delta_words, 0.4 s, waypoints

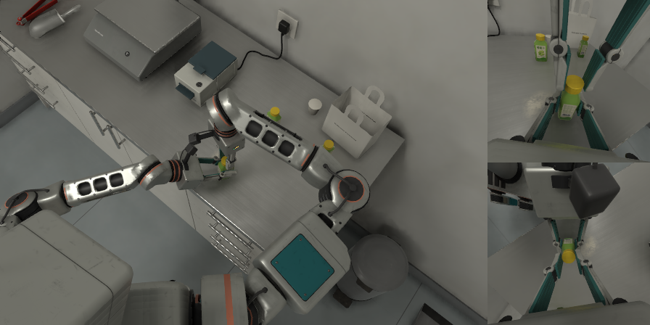R -12 1050 526, 0 100 0, -52 0 85, 30. L -4 1115 529, 82 48 30, 35 0 -94, 30. Camera 1175, 3 90 44, 100 -4 0

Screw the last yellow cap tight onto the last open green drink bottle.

R left 1 away 1 cw 13 close 11 L right 0 ccw 1 close 13
